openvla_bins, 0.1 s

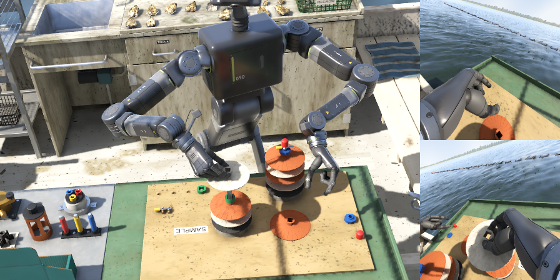R 52 96 1876, 80 40 45, 11 64 -76, 14, tips 15 27 125, 15 67 126, 6 44 64, -10 43 57, -22 41 52. L 349 156 1887, -37 93 -2, -81 -32 49, 30, tips 15 -15 125, 15 -78 126, 6 -43 74, -10 -40 66, -21 -39 59. Base. Camera 1538, -8 -77 -64

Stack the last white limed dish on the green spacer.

128 131 131 128 128 127 0 128 128 128 128 128 128 128 128 128 128 128 128 128 128 128 128 128 128 128 128 128 80 128 128 128 128 128 128 128 128 128 128 128 128 128 128 128 128 128 128
